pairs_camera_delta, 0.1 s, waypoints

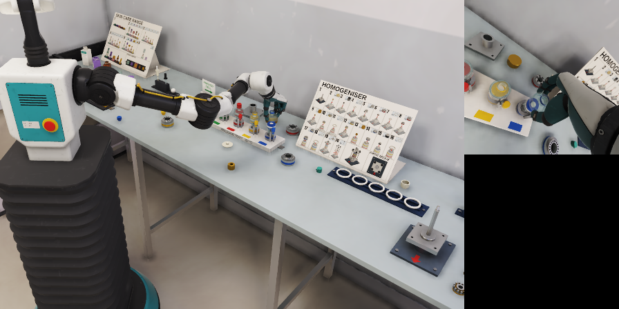R 170 -165 1868, -2 84 55, 70 -37 60, 41, tips 16 17 125, 24 73 125, 6 74 125, -10 41 59, -21 41 53. Base. Camera 1017, 2 -84 -55

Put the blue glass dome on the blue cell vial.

position x=+0 y=+0 z=+0 grip=-14 thumb thumb_x=+0 thumb_y=+6 thumb_z=-1 index index_x=+0 index_y=-3 index_z=-1 middle middle_x=+0 middle_y=-1 middle_z=+0 ring ring_x=+0 ring_y=-1 ring_z=+1 little little_x=+1 little_y=-1 little_z=+1 | base forward=+0 left=+0 turn_left=+0.0
